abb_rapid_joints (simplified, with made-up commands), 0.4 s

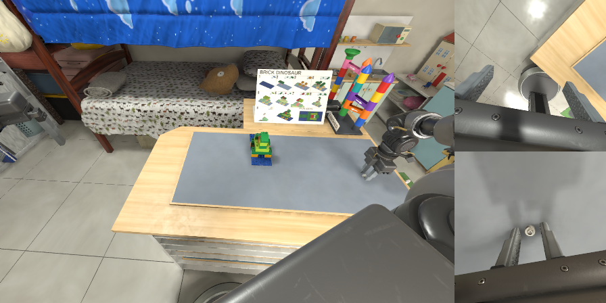R joints 92 85 -131 59 -55 20 8, 272 -794 23, 0 0 -100, -88 47 0, 31. L joints 130 20 -129 79 -75 41 142, 592 259 361, 0 0 -100, 0 -100 0, 110. Torso joints 732. Base. Head -26 46. Camera 123 -35 649, 63 -30 -72, -44 -90 0
T_ROB_R: MoveAbsJ [92.3,85.0,-131.3,58.5,-55.5,19.6,7.8], v10, fine, tool0;
T_ROB_R: g_MoveTo 31.4;
T_ROB_L: MoveAbsJ [129.6,19.5,-129.4,78.9,-74.5,40.7,141.8], v10, fine, tool0;
T_ROB_L: g_MoveTo 110.0;
Set_torso [731.6];
Set_base [0.0,0.0,0.0];
Set_head [-25.8,45.9];

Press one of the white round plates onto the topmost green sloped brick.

T_ROB_R: MoveAbsJ [92.2,84.9,-131.3,58.4,-55.4,19.7,7.8], v10, fine, tool0;
T_ROB_R: g_MoveTo 6.4;
